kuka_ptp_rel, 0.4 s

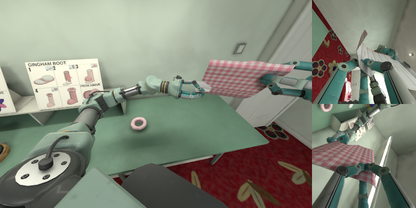R joints 73 45 -42 98 -57 72 98, 472 -89 505, -9 100 -4, -30 1 95, 0, tips 0 -6 145, 3 4 145, -10 2 146. L joints 64 49 -60 103 -45 37 -57, 540 61 365, 21 -98 1, 32 8 95, 0, tips 0 8 146, 5 -5 146, -5 -3 145. Torso joints 367. Base. Head 30 40. Camera 100 42 631, 66 38 -65, 50 -87 0

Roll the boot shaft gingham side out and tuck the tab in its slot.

R: PTP_REL {A1 0.07, A2 -0.02, A3 0.00, A4 -0.03, A5 0.00, A6 0.02, A7 0.04}
R: GRIP(21.8)
L: PTP_REL {A1 -1.76, A2 -1.51, A3 5.65, A4 0.20, A5 -7.99, A6 3.51, A7 -32.03}
L: GRIP(23.2)
L: SET_index({index_x -0.5, index_y -1.2, index_z -0.2})
